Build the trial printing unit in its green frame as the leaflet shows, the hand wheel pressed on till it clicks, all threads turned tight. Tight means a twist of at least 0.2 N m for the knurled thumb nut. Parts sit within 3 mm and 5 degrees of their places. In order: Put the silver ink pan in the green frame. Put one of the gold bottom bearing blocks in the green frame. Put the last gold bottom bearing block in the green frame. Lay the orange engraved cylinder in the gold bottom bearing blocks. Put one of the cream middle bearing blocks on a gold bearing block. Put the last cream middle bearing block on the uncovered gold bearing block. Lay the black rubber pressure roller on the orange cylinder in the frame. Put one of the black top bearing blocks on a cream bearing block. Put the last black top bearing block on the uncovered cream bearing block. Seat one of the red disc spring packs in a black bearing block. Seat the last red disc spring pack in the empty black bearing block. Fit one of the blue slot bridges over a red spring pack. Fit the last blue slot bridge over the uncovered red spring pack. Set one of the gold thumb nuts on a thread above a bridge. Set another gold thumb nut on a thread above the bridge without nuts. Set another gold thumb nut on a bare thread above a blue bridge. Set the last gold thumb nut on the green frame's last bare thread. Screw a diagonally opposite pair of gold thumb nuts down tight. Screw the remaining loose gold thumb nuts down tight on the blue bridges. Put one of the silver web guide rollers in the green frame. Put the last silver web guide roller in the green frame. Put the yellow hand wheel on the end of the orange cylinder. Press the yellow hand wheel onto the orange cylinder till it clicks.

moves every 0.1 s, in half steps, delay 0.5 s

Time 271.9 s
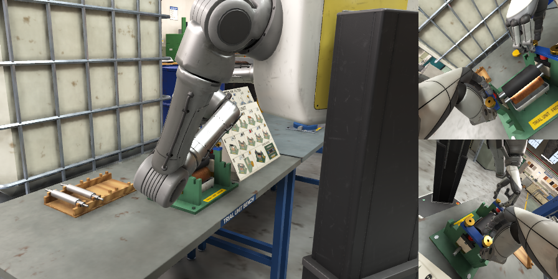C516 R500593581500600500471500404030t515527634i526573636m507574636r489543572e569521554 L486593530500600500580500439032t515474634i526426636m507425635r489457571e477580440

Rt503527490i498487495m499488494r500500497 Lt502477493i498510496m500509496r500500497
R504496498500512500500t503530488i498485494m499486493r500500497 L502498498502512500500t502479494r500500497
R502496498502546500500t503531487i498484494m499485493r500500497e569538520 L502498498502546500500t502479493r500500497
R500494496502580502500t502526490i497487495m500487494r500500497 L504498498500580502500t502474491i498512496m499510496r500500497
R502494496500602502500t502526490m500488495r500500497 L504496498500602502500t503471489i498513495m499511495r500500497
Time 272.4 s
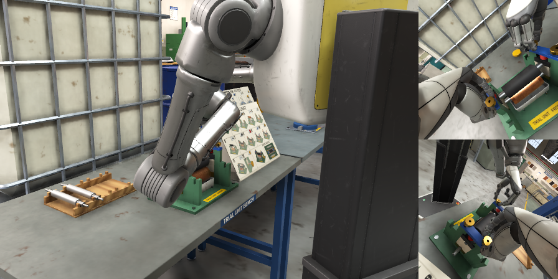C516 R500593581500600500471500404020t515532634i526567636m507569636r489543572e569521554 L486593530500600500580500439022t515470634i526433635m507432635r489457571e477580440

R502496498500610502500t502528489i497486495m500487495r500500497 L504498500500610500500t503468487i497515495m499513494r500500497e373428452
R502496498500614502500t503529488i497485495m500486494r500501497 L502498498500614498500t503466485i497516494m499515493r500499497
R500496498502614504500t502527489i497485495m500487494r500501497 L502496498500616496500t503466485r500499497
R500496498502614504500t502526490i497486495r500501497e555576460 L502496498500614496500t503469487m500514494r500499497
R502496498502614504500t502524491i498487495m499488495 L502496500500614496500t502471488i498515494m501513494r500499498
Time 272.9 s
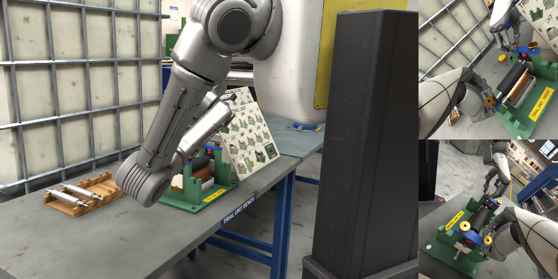C516 R500593581501600501437501422016t516534634i526566635m506567635r489544567e583528558 L486593530499600499551500414017t516467634i526434635m507434634r489456566e469577435

R500496498502616504500t501523491m499489495r500501498 L502498500500614496500t502472489i498514495m501512495
R502496500502614502500t501522492i498488496 L502496500500614496500t501474490i498513496m500511495r500498499e447394578
R502494500504614500500t501522492i498489496m500490496r500502499 L502496498500614498500t501475491i497511496
R502496500504610500500t501518494i498491497m500492497e422540437 L502496498498610498500t501480493i498509496m500508496
R502494498504576500500t500507498i499496499m500497499r499500500 L504496500498574498500t500493498i499504499m500503499r500501500
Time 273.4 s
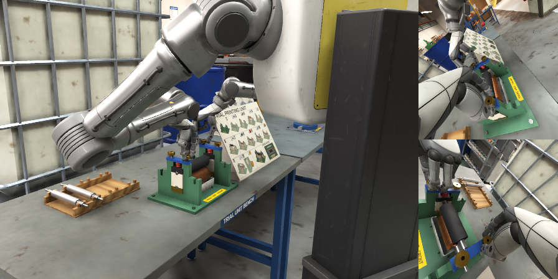C516 R499593581502600499401502511016t516534634i526566635m507568635r489545562e607544555 L486593530498600500455499411016t516466633i526434635m505434634r489455562e438554429

Rt500499500i499500500m499500500r500499501 L504496500498532498500t500501500i501501500m501500500r500501501
R504494498502506498500i500501500m500501500 Li501500500
L504496498t500501500m500499500
Rt500500499i500501500m500501500 Li499499500
Rt500498500i500502500m500503500 Lt500502500i499497500m500498500
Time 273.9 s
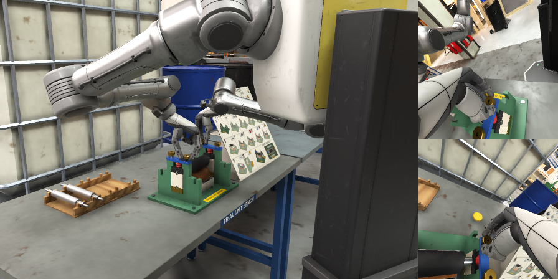C516 R499593580499600499453500588017t516534634i527566635m506568635r489547560e598561538 L486593530499600501401499486017t516466633i526433635m506434634r489453560e426530448

Rt500497499i500502499m500503499 Lm500497500
R502498500500494500500t500498500i500502499m500502499 L504498498500494500500m500498500
R502496500500456500500r500499503e533480533 L502498498500456500500i500499500r500501503
R502494500500410500500t500500501i499502501m500500501r500499506 L502496498500410502500i500499500m500499500r500501506e494530426
R506494498500384500500t500500501m501500501r500499506 L502494498500384502500r500501506
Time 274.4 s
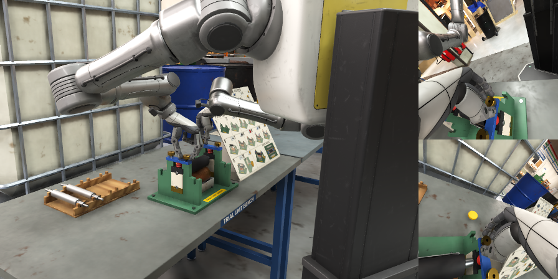C516 R499592581500600500459500591021t516532633i527569636m506570635r489546561e594562536 L486593530500600500400500493021t515469634i527432635m506432635r489454561e427529452

R506496498498378500500r500499506 L506494498502378500500i500499500r500501506e531588409
R506496500498378502500 L506496498504380498500m500499500r500501504
R504496502496382502500r500499503 L504500498504380500500r500501503
R504496504496382502500e458412549 L502500500504380502500
R502494502496382502500 L502498500504380502500i499500500r500500501
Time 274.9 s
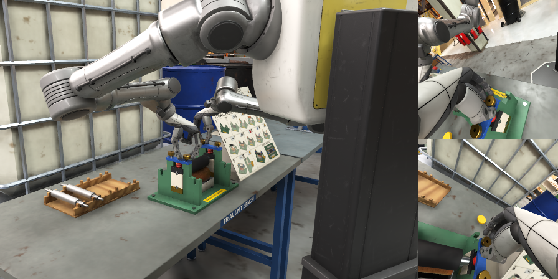C516 R499592581501600501426500567026t515529634i526572635m506572635r489545565e601558541 L486593530499600499411499454026t515471634i526429635m506429635r489455565e426531445

R500494498496380502500r500500501 L502500500502380502500
R500498498498380500500i500498500m500499500 L502502498500378504500t500501500
R500498494496412500500t501504500i500495500m500496500 L504502498500410504500t500497500i500503500m500503500
R500496494496458500500t501505500i500494500m500495500 L504500496500456504500i500504500m500504500
Ri500495500m500495500 L504498496i500504500
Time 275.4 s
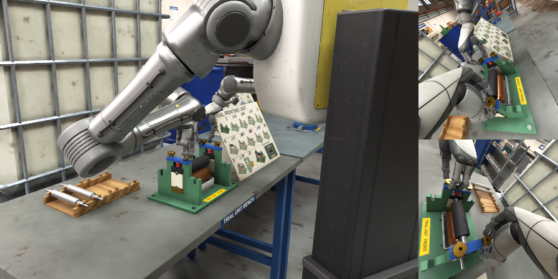C516 R500593581501600502405502468026t515529634i526572636m507572635r489543571e605537559 L486592530501600500497500400027t515471634i526428635m506428635r489457571e441557429

Rt500502499i500498499m500499499 Lt500502500i500504500m500504500
Rt501516495i499492497m499493497r500500498 Lt500491498i500504499m500503499
Rt503528490i498487495m499488494r500500497 Lt502475492i498512496m500511495r500500497
R502496496t503531488i497485495m499486494r500500497 L502498498t505461483i497519492m499518491
Rt503531487i497485494m500487494r500500497 L502498498500502500500t505460481i497519492m499519491r500500497
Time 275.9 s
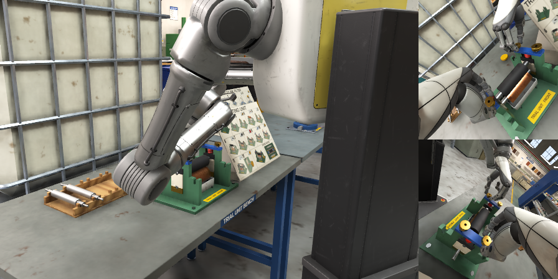C516 R499593581499600500449500414020t515532634i526568636m507569636r489543571e582525558 L486593530501600501564500423022t515469634i525431635m506431635r489456571e467576435

R502496498502534500500t503531487i497484494m500486494r500500497 L500498500500536500500t505461481i497521492m499520491r500500497
R502498498502580500500t503530488i498485494m500487494r500500497 L500498500500582500500t504462482i497520492m500519491r500500497e405450463
R504496498500612500500t503528489i498486495m499488495r500500497 L502498500500610500500t504463483i497518493m500517492r500500497
R504498498500618502500t502526490r500501497 L502498500500618500500t503466485i497515494m500515493r500499497
R502498498500616504500t502523492i497488497m499490496r500501497 L502498500500618498500t502472489i497512496m499512495r500499497
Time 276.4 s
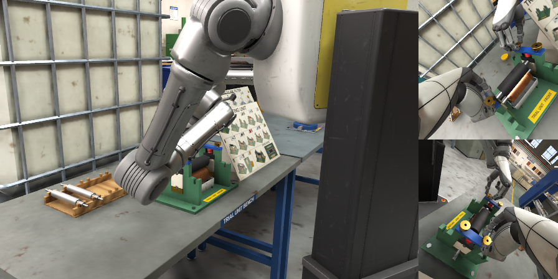C516 R499593581500600500449500414016t516533634i526566635m506566635r489543568e581525558 L486593530500600500564500423017t516466633i525433635m506433634r489456568e468576436

R502496496500614504500t502521493i497489497r500501497 L502498498502614498500t502474490i497511496m499511495r500499497
R502498496502614504500t501519494i497490497m500492497r500501498e522586447 L502498498500614496500t502477492i497509497m499510496r500499497
R502498498502618502500t501518495r500501498 L500498500500616496500t501479493m500509496
R502498498502622502500t501517495i498491497m500493497r500501499 L500498500498620498500t501479493i498509497r499499499e453390591
R502498498502624502500t501516495r500502499 L500498500498622498500t501478492r499499499
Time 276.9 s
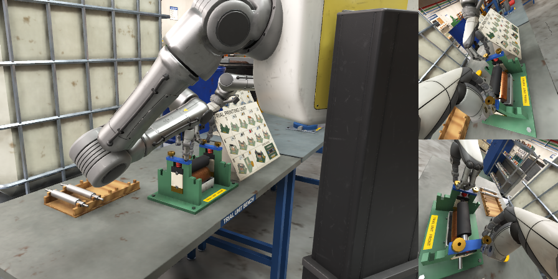C516 R499593581502600501403502474016t516534634i527566635m506567635r489544564e602533560 L486593530498600499491499400016t516466634i527435635m507434634r489456564e446563429

R502496498504602500500t500509497i499495498m500496498r500501500 L502496500498602496500t501488496i499506498m500505498r500499500
R502496498504558498500t500501500i500499500m500499500r500499501 L504496500500556496500t500499500i500501500m500501500r501500500
Rt500499500i500501500m500501500 L504496500500518498500t500501500i499500500m499500500
Lt500501500i499500500
Ri500501500m500501500 Lt500501500i500499500m500499500r500501500
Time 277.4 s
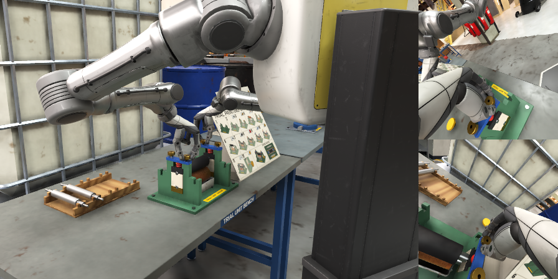C516 R499593581500600499429501570017t516533634i526567636m506567635r489545561e605553547 L486593530498600501410498457017t516466633i525433635m506433634r489454561e425532441

Rt500499500i500501500m500501500
Rt499496500i500504500m500504500 Lt500502500i500497500m500497500
hold
Rt500498500i500504500m500502500r500500501
Ri500501500r500499505 Lm501499500r500501504
